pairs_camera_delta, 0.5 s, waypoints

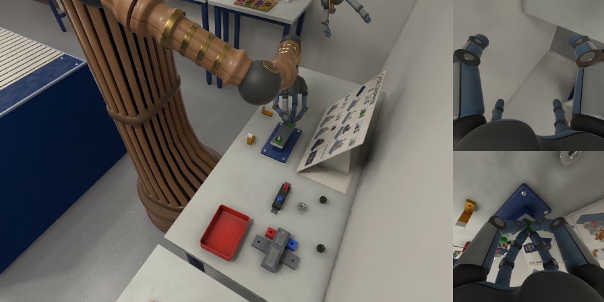R 264 -133 1087, 10 90 43, 85 15 -50, 16, tips 0 -19 177, 18 1 176, 0 17 176, -17 0 176. L 509 -587 1103, 68 28 68, -61 72 33, 195, tips 0 110 179, 110 0 179, 0 -110 179, -110 0 179. Base. Camera 845, 0 -63 -78

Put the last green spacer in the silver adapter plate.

R: position x=+0 y=+0 z=+0 grip=+5 thumb thumb_x=+0 thumb_y=-3 thumb_z=+0 index index_x=+3 index_y=+0 index_z=+0 middle middle_x=+0 middle_y=+3 middle_z=+0 ring ring_x=-3 ring_y=+0 ring_z=+0 | L: position x=+0 y=+0 z=+0 | base forward=+0 left=+0 turn_left=+0.0
